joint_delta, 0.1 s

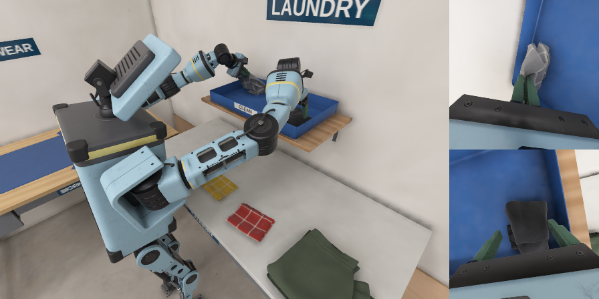R joints 110 22 -78 52 -101 91 28, 653 -220 425, 36 2 -93, 3 -100 -1, 96. L joints 102 12 -60 51 44 -74 -56, 737 162 481, 78 1 -63, -63 -1 -78, 4. Torso joints 517. Base. Camera -84 -714 860, 47 65 -59, 78 -62 -6

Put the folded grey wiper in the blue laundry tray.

R521518508538501511520500 L500500500500500500500502 B500500500
